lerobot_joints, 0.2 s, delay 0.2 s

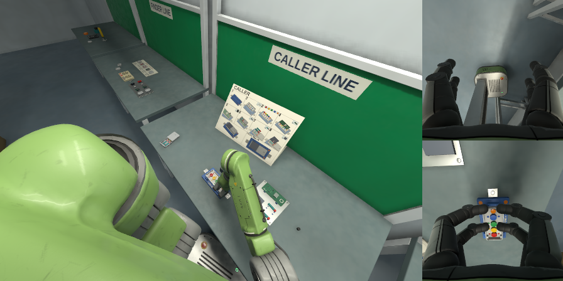R joints -48 -6 45 78 121 148 9, 356 120 67, 3 6 -100, -94 35 0, 12, tips 18 -14 130, 18 14 130, -18 14 130, -18 -14 131. L joints 93 -22 80 52 56 -143 137, 61 596 96, 0 0 -100, 99 -11 0, 126, tips 18 74 147, 18 -74 147, -18 -74 147, -18 74 147. Torso joints 705. Base. Camera 96 41 746, 53 32 -78, 52 -85 0
{"right_j1.pos": -48.2, "right_j2.pos": -6.4, "right_j3.pos": 44.6, "right_j4.pos": 78.2, "right_j5.pos": 121.3, "right_j6.pos": 147.7, "right_j7.pos": 9.2, "right_grip.pos": 9, "right_thumb_x.pos": 18.4, "right_thumb_y.pos": -13.9, "right_thumb_z.pos": 130.3, "right_index_x.pos": 18.4, "right_index_y.pos": 13.9, "right_index_z.pos": 130.2, "right_middle_x.pos": -18.4, "right_middle_y.pos": 14.2, "right_middle_z.pos": 130.4, "right_ring_x.pos": -18.4, "right_ring_y.pos": -13.8, "right_ring_z.pos": 130.5, "left_j1.pos": 92.8, "left_j2.pos": -21.6, "left_j3.pos": 79.7, "left_j4.pos": 52.0, "left_j5.pos": 55.8, "left_j6.pos": -142.6, "left_j7.pos": 137.1, "left_grip.pos": 100, "left_thumb_x.pos": 18.4, "left_thumb_y.pos": 74.0, "left_thumb_z.pos": 146.6, "left_index_x.pos": 18.4, "left_index_y.pos": -74.1, "left_index_z.pos": 146.5, "left_middle_x.pos": -18.4, "left_middle_y.pos": -74.1, "left_middle_z.pos": 146.5, "left_ring_x.pos": -18.4, "left_ring_y.pos": 74.1, "left_ring_z.pos": 146.5, "t1.pos": 705.1, "forward.pos": 0.0, "left.pos": 0.0, "turn_left.pos": 0.0}

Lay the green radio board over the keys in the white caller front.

{"right_j1.pos": -48.1, "right_j2.pos": -6.3, "right_j3.pos": 44.5, "right_j4.pos": 78.1, "right_j5.pos": 121.7, "right_j6.pos": 147.6, "right_j7.pos": 8.9, "right_grip.pos": 10, "right_thumb_x.pos": 18.4, "right_thumb_y.pos": -13.2, "right_thumb_z.pos": 130.6, "right_index_x.pos": 18.4, "right_index_y.pos": 13.4, "right_index_z.pos": 130.5, "right_middle_x.pos": -18.4, "right_middle_y.pos": 13.8, "right_middle_z.pos": 130.4, "right_ring_x.pos": -18.4, "right_ring_y.pos": -14.1, "right_ring_z.pos": 130.6, "left_j1.pos": 92.7, "left_j2.pos": -21.2, "left_j3.pos": 79.5, "left_j4.pos": 51.8, "left_j5.pos": 55.7, "left_j6.pos": -142.5, "left_j7.pos": 137.0, "left_grip.pos": 100, "left_thumb_x.pos": 18.4, "left_thumb_y.pos": 74.0, "left_thumb_z.pos": 146.6, "left_index_x.pos": 18.4, "left_index_y.pos": -74.1, "left_index_z.pos": 146.5, "left_middle_x.pos": -18.4, "left_middle_y.pos": -74.1, "left_middle_z.pos": 146.5, "left_ring_x.pos": -18.4, "left_ring_y.pos": 74.1, "left_ring_z.pos": 146.5, "t1.pos": 705.1, "forward.pos": -1.3, "left.pos": 36.2, "turn_left.pos": -1.5}
